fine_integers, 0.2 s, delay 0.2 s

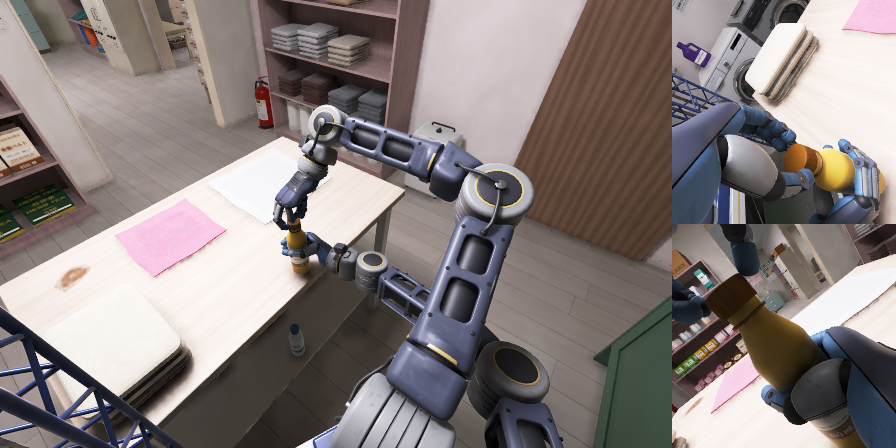R 216 602 817, -96 27 -5, 27 96 -1, 8, tips 12 29 102, 18 52 102, 4 47 100, -10 52 100. L 243 592 911, 1 0 -100, 97 26 1, 31, tips 13 -19 104, 20 -63 105, 5 -64 105, -8 -34 54. Camera 98 76 1395, 32 65 -69, 90 -44 0
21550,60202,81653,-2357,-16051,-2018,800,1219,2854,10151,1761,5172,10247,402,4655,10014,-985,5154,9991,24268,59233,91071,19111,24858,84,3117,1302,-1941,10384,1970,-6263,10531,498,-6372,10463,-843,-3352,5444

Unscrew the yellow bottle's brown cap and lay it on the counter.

21556,60209,81680,-2357,-16067,-2020,0,1599,5757,8849,1712,3662,9757,402,4588,9957,-966,4507,9781,24145,59140,90157,19166,24923,35,4232,1302,-1158,10428,1975,-6650,10553,498,-6661,10566,-845,-3349,5466
